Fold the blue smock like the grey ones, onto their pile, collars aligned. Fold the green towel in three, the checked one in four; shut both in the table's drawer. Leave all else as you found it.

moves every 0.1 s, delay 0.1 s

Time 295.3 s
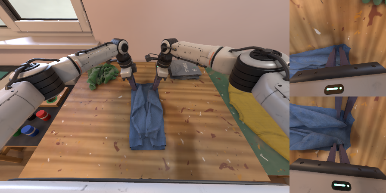C550 R513618364482598501501500600013e565538302 L483619364518598501501499600013e428548302

R500504496499500500497 L500505496499500500497
R500504496 L500504496
R500504497500500500495 L500504496
R500504496 L500504496
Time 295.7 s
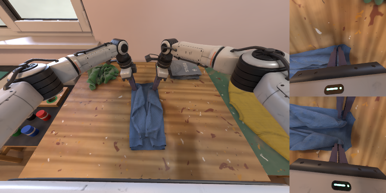C550 R513618363482598500501500600005e566538302 L483619363518598501501499600006e427548302

hold
hold
L499504498
hold
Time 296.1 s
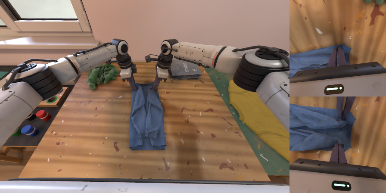C550 R513618363482598501501499600002e568538302 L483619362518598501501499600006e426548302

hold
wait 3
R500500498 L500500498
R500495497 L500494497
R500488497 L500487497
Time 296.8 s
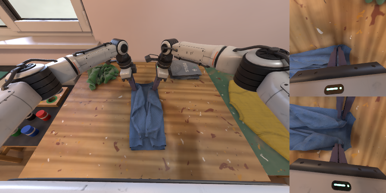C550 R513618362482598501501500600002e568538302 L483618362518598500501500600006e426548302

R500483497 L500483497500500500495
R500484498 L500484498
R500488498 L501487499
R500494499 L500493499
